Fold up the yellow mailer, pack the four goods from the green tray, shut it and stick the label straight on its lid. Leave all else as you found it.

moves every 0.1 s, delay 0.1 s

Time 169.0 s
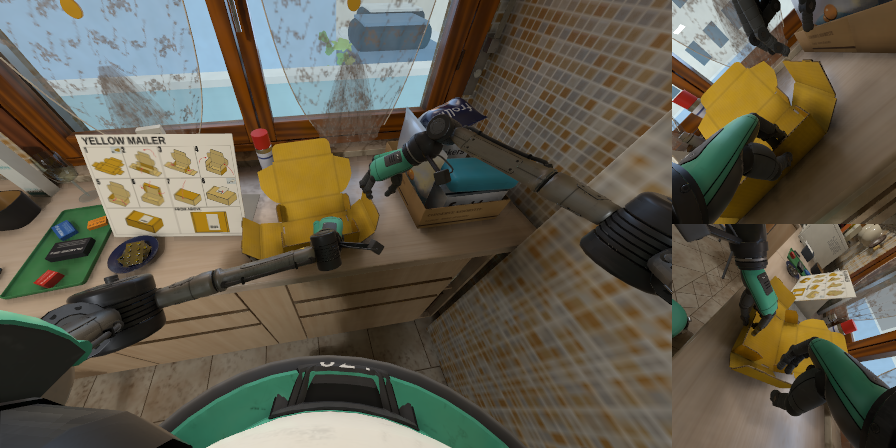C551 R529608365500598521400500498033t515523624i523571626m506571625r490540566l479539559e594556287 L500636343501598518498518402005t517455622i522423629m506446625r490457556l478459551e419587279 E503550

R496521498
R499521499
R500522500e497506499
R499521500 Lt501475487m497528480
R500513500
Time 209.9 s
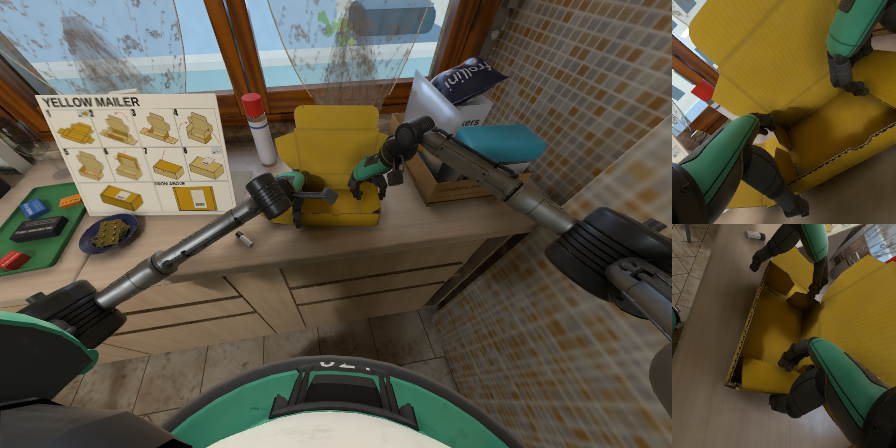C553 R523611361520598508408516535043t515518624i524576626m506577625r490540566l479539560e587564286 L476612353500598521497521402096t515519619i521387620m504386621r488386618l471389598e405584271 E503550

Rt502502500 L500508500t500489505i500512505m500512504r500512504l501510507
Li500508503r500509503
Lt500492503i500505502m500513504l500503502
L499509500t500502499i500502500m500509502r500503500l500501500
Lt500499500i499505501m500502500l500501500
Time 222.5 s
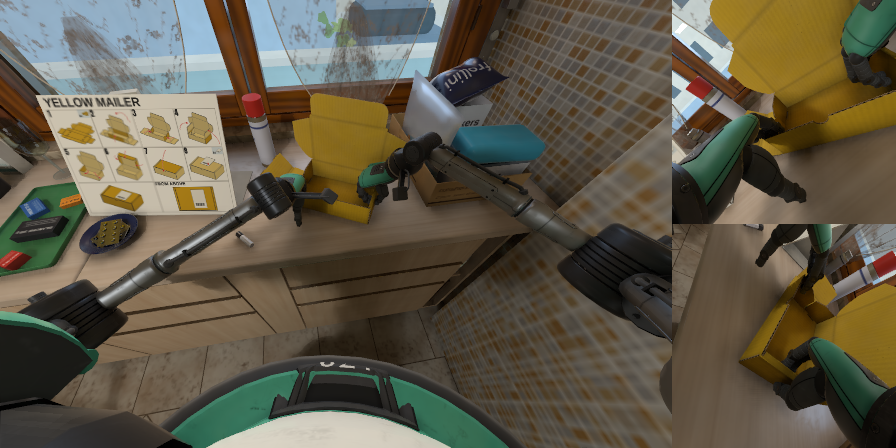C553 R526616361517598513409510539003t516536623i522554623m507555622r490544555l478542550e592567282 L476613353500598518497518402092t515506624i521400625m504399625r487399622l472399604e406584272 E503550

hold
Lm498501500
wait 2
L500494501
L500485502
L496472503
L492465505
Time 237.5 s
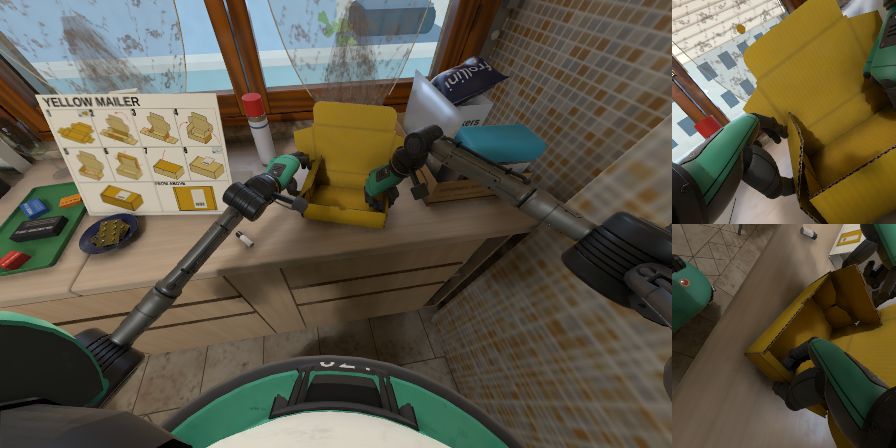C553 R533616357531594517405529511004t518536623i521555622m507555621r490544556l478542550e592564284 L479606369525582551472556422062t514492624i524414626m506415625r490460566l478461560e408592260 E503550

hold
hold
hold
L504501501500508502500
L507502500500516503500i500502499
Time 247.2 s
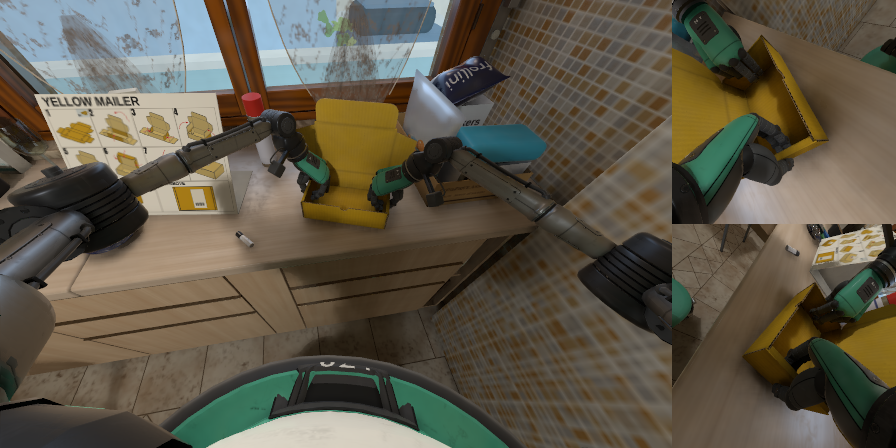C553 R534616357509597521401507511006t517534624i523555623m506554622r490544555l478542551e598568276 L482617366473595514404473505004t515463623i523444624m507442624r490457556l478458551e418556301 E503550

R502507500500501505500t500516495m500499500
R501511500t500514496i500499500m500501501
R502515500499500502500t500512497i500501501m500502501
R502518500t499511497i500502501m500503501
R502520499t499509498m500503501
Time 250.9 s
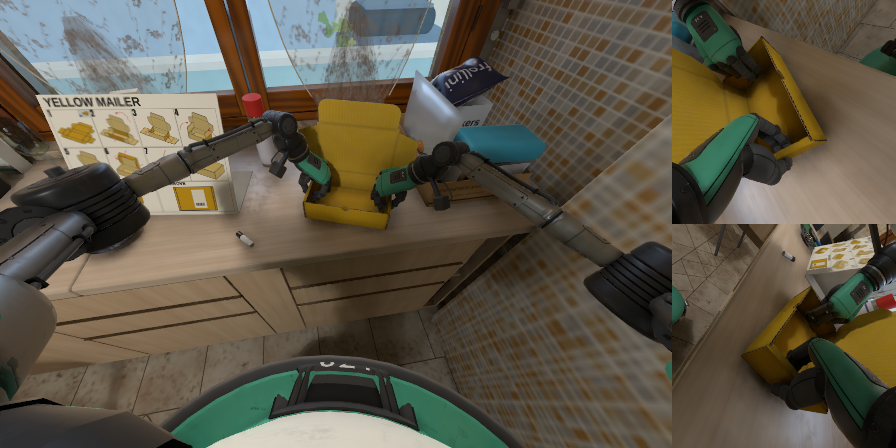C553 R535617357506597524401504511006t517531625i522553624m503551621r489544554l477541551e599569275 L483617366474595514404473505005t513461623i523443624m504440625r490457556l478458551e419556301 E503550

R506520499t498506499i501504501m501503501r501497511l502498509
R507521499t498511498i501502501m503505503l502498508
Rt499516496i501500500m503503502r500498509l501499505
Rt499517495i500497499m502500501r500500505l501501498
Rt498505499i501502501m501502502r500499507l500500502
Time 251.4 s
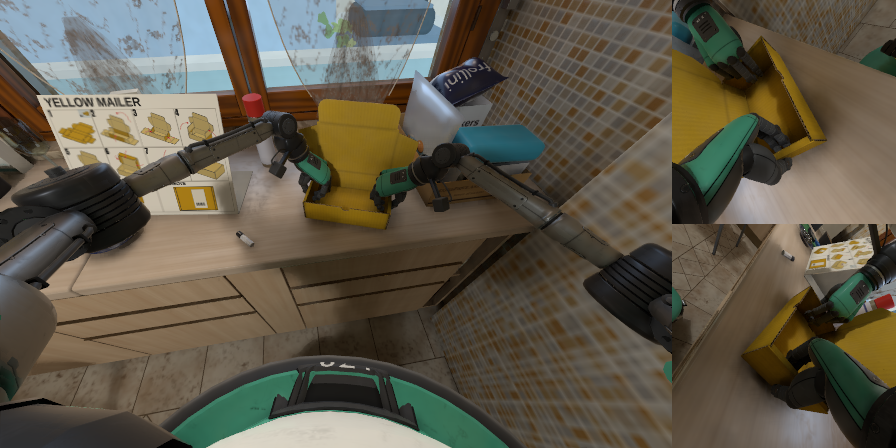C553 R535617358506597525401503511008t517532625i523555625m506555624r490542556l478540558e599569275 L483617367474595515404473505005t513461622i523443624m504440625r490457556l478458551e419556302 E503550

Rt498505499r501498508
Rt497506498r501498510l500499503
Rt497508498i500501500m500501500r501498511
Rt497509498r500498513
R505517499t497506498i500503500m500503500r500498514
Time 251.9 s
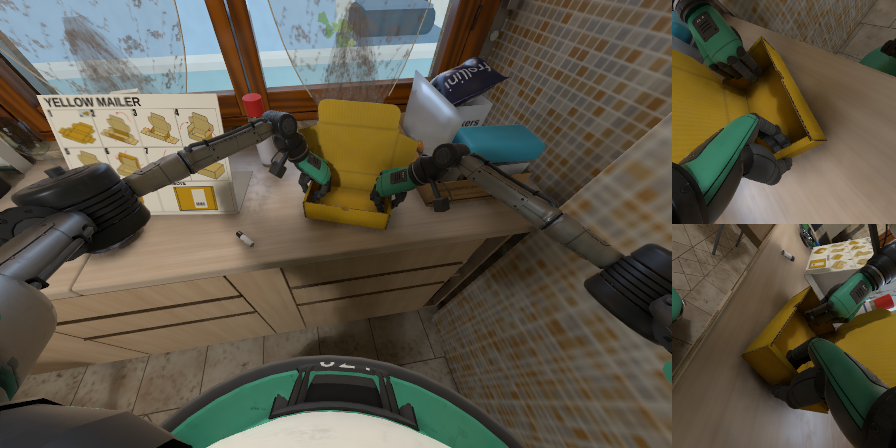C553 R535617358505597525401503511010t516532625i524557626m506557625r490542556l478539560e599569275 L483617367474595515404473505005t513461622i523443624m504440625r490457556l478458551e419556302 E503550

R503511500i500503500m500503500r500499515
R502506501t498505497i500504500m500503500r500499515e500498502
R501503501i500502500m500502500r500500515
R500502502r500501515
Rr499503515
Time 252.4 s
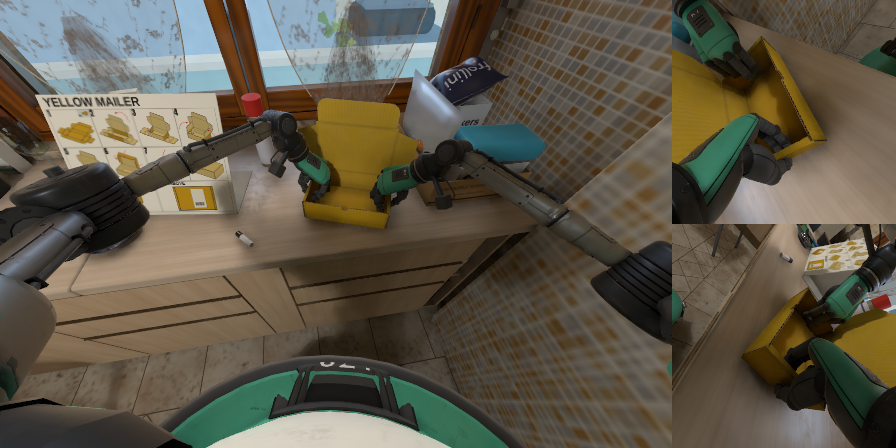C553 R535614357505597524401502512012t514534623i524561626m506561626r490538567l478539560e600567275 L482617366474595514404473505005t513461623i523443624m504440625r490457556l478458551e418556301 E503550

Rt500502499 L498504503500499502500
Rr499503511
Rt501501500r500503510
Rr500504509 L498505502
Rt501500501r500504508 L498507502499499498500
Rr499504507 L498509502498499495500
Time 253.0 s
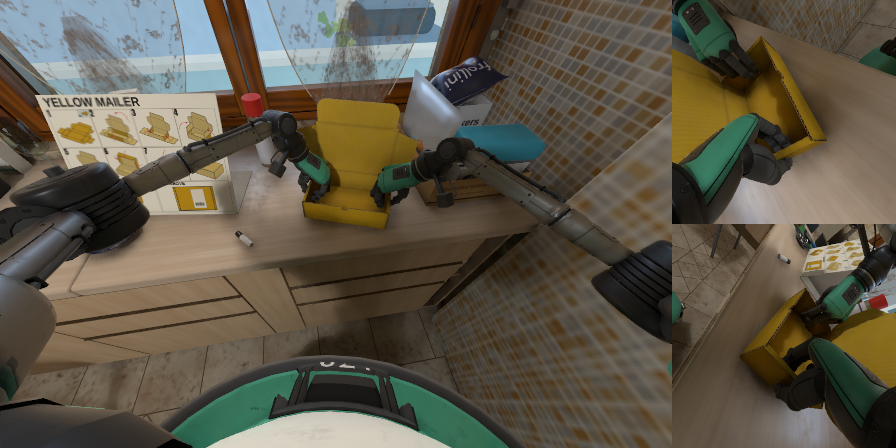C553 R535614357504597524401502512012t514534623i524561626m506561626r490538572l479539560e600567275 L482617366474595515404473505005t513461623i523443624m504440625r490457556l478458551e418556301 E503550

Rt501499501r499504506 L497511502498500493500
Rr499503504 L497513502498500493500
Rr500502504 L497514502498499493500
Rt500499500r500502503 L497515503498499494500t507466481i498516493m501517491
R498508501r500501502
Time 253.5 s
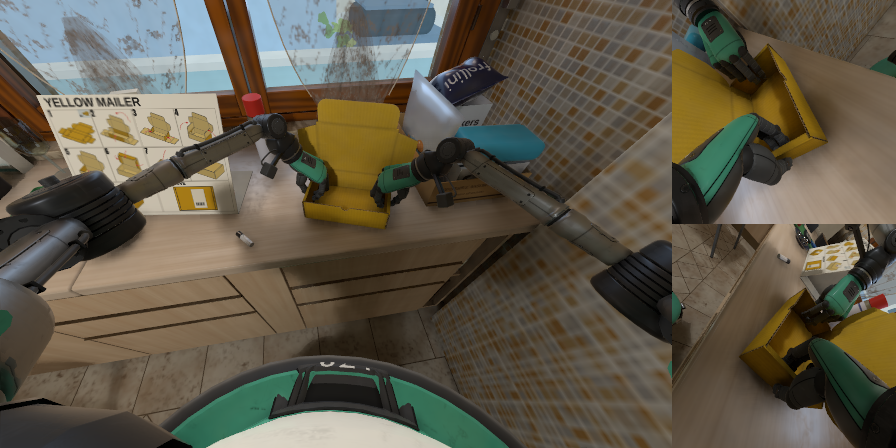C553 R535614358504597523401502512013t515533624i524561626m506561626r490540571l479539560e599567276 L482617367487598513401486506003t513462623i523444624m503442624r490456556l478458551e416559300 E503550

hold
Rr500501501
Rr500502501
Rr500502501
Rr500502501 L496515502t506468484i496509495m504512493
Rr500501501 L496517502497499500500t505472487i497507497m504510495
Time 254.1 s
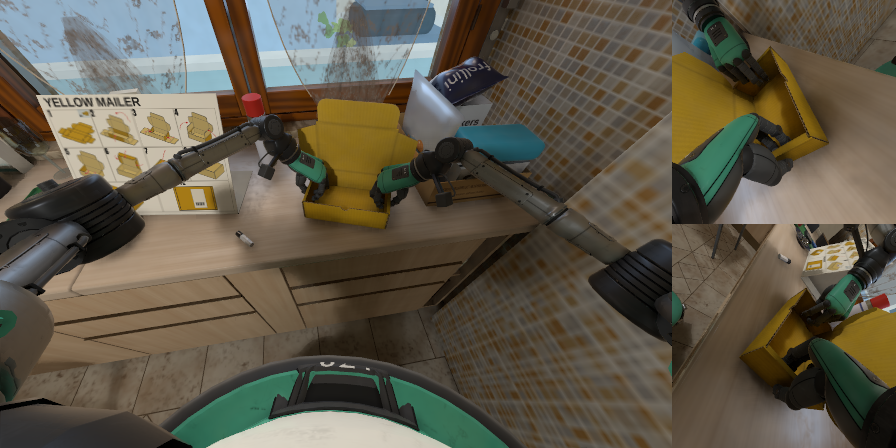C553 R535614358505597523401502512014t515532624i524561626m506561626r490542568l479539560e599567276 L483617367489598513401488506003t513463623i524446623m501443624r490456555l478458550e416559299 E503550

L496518502t505475489i498506497m504509496
L496520502t504477490i499506498m502508497
Rr500499501 L496522502t504477491i499505498m501507497
L495523502t504478491m500506497
hold
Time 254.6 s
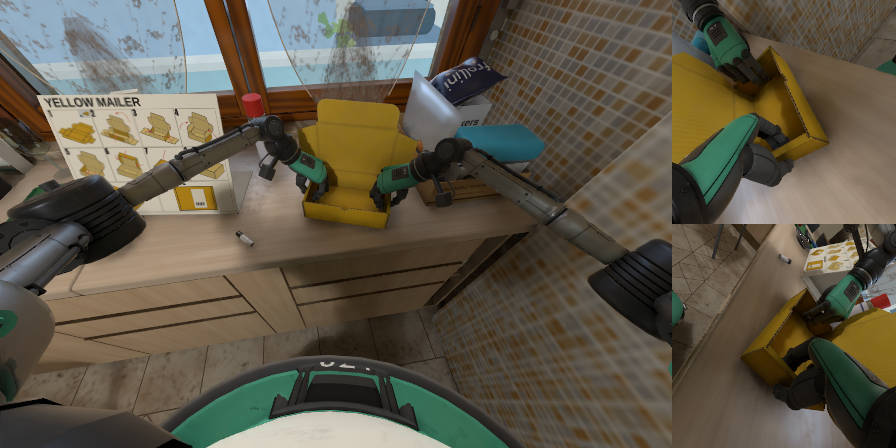C553 R535615358505597522401502512014t515532624i524561626m506561626r490542567l479539560e599567276 L483618367489598514401488506004t514465623i523447623m506445623r490457554l478458550e416560300 E503550

Rr500498501 Lt504477491i499503499m500504498
Li499504499m500505498
Lt504475490i499504498
Rr500498500 L494521501
hold
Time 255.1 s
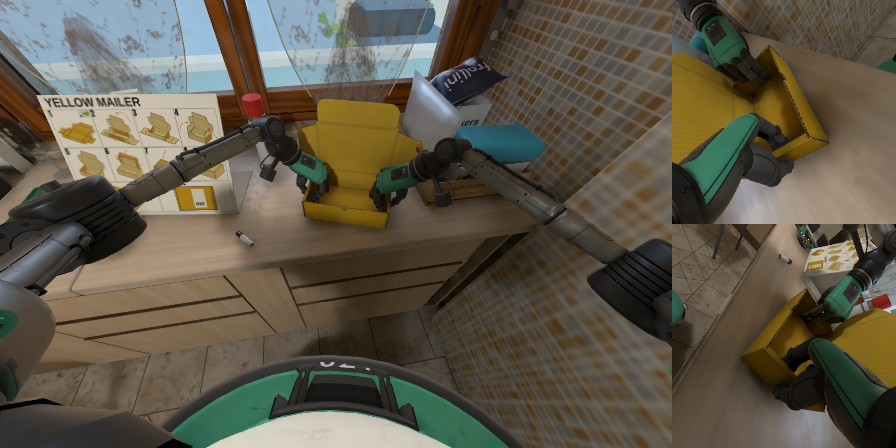C553 R535615357505597522401502512014t515532625i524561626m506561626r490541567l478539560e599567276 L483618367488598515401487506004t514465623i522447622m506445622r490457554l478458550e416560300 E503550

hold
Rr500499500 L494520501496498499500t504480493i500502500m499503499
Lt503484495i500500501m499501500
L494520501495499498500t503487496i500499501m500500501
L494520501495499498500t502489497i500498501m500499501
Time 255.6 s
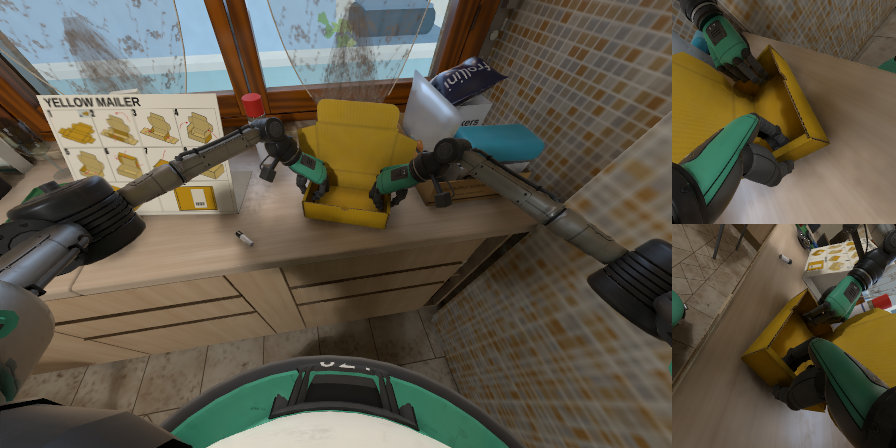C553 R535615357505597522401502511014t515532625i524561626m506561626r490539566l478539560e599567276 L483618367489598515401488506006t514466624i523446623m506445623r490457554l478458550e416560299 E503550

Lt502491498i500497501m500498501
Lt502493499i501497501m500498501
Rt501501500r500500501 Lt502493498i501497500m500498500l500501501
L493520501t501498500i501497501m501498501r500503510l501502506
Lr500503512l501503509
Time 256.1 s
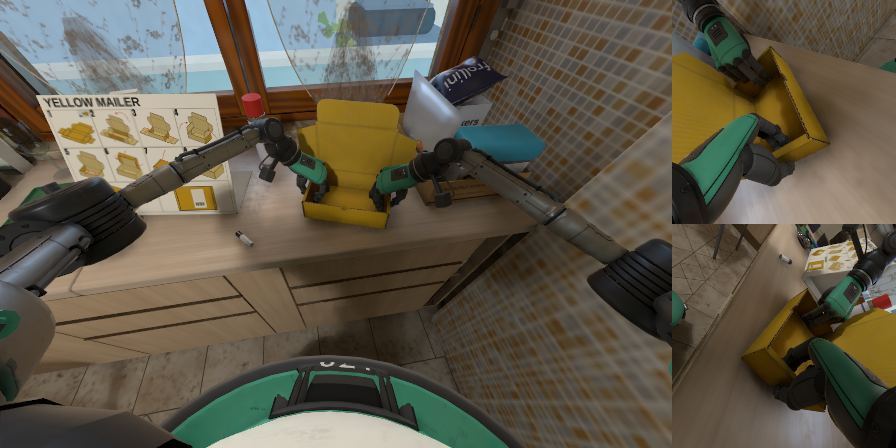C553 R535615357505597522401502511014t515532625i524561626m506561626r490540566l478539560e599567276 L483619367490598514401489506011t514468624i523442624m506442624r490458553l478459552e416560299 E503550

Lt502497500r499502513
Rt500501500r500500501 Lt502496500r499501514
Rt499500500 Lt502495499r499501514
R501505503 L494517501t502495499r500500515
R501503503 L496511501r500500516
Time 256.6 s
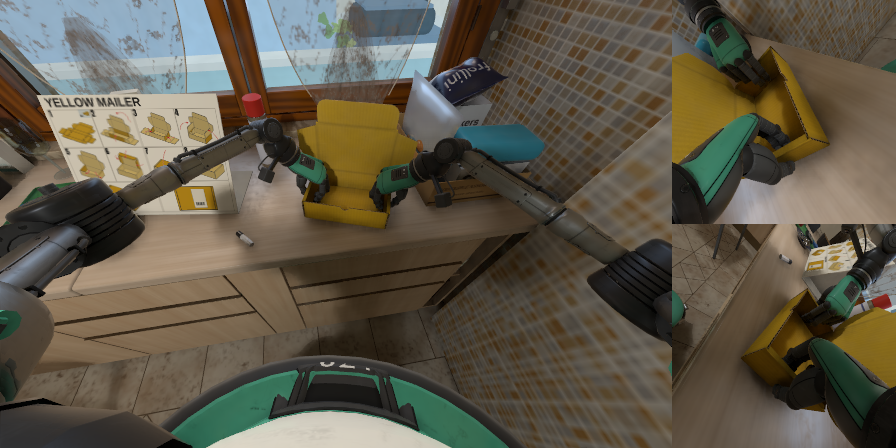C553 R535615357505597522401502512014t515532625i524561626m506561626r490540566l478539560e599567276 L483618367491598515401490506011t514467625i524440625m507441625r490460558l478461559e415560299 E503550

R502501503t500496500i500504500m500504500 L497505501t502500499i500495500m500495501r500499516
R502498503t500490500i500510500m500510500 L499501501t502508499i500490500m500489501r499499515
R502493503 L500496501t501512499i500489500m500489500r499497515
R500486502 L500489501t499511500r499496512
R500479500 L500480500t499505500r500496510e499489504
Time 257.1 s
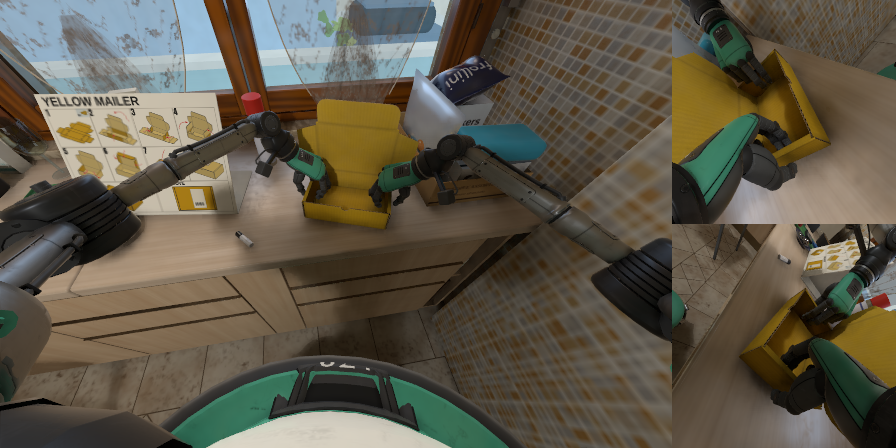C553 R536612357505598522401503512033t515523625i524571626m506571626r490540566l478539560e600566275 L482614366490599512401490505031t516476624i524430625m507430625r489459576l479461559e415558298 E503550

R499471500 L500471499r500498503e497485504
R500466500 L500465498t499500500r501501493
R501465500 L499463499r500502490
R502472500 L498470500r500502491
R501485500 L499485500
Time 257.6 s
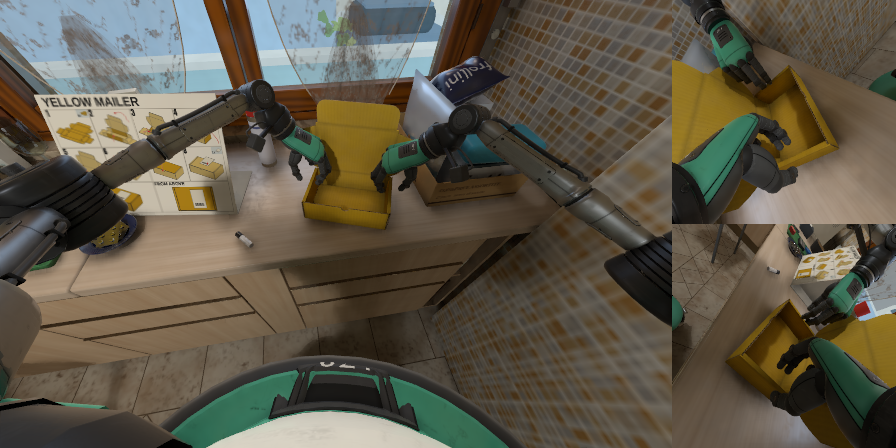C553 R536597357505597522401503512034t515522625i524571626m506571626r490540566l478539560e601561277 L482598366490599511401490505034t515478624i524429625m507429625r490459571l479461559e413552299 E503550

Lr500500498
L500501500r500500498
Lr500500498
Lr500500498
Lr500500498
L500500499
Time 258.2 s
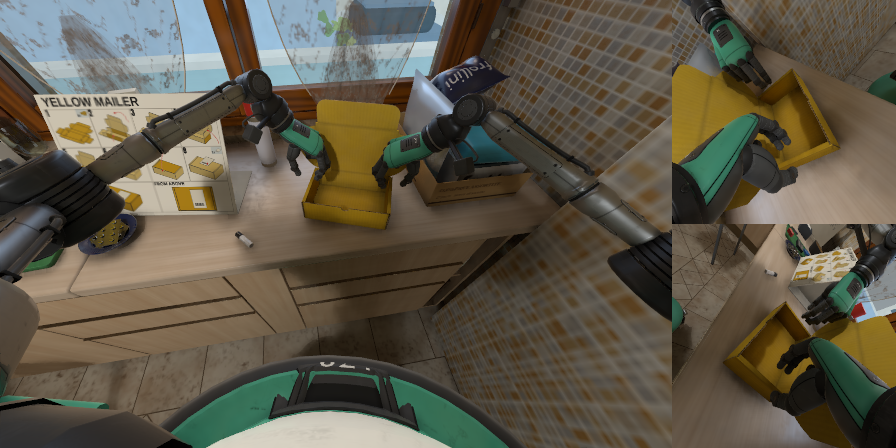C553 R536595356505598522401503512034t515522625i524571626m506571626r490540566l478539560e601561277 L482597366490599510401490505034t515478624i524429625m507429625r490460567l479461559e413552299 E503550

L500499498
hold
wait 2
B499501499
B497506496
B492514490
